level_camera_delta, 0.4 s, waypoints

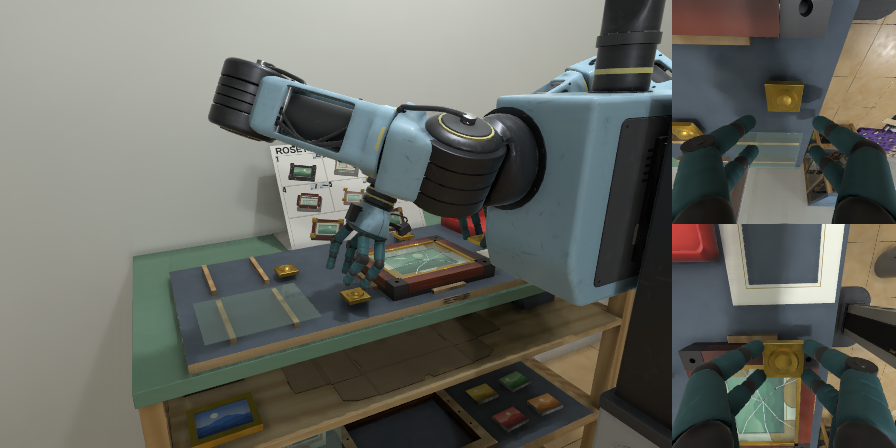R 315 324 888, 0 100 0, 41 0 -91, 38, tips 18 -28 130, 19 27 130, -19 27 131, -19 -28 130. L 15 329 726, -41 90 -18, 42 1 -91, 58, tips 18 37 131, 19 -37 131, -19 -37 131, -19 37 131. Base. Camera 416, -1 31 95, 100 2 0

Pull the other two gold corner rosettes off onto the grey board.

R514504622500499500484t500512497i500480493m500479493r500522493 L500490500499500500501t500500500i500500500m500500500r500500500 B500500500
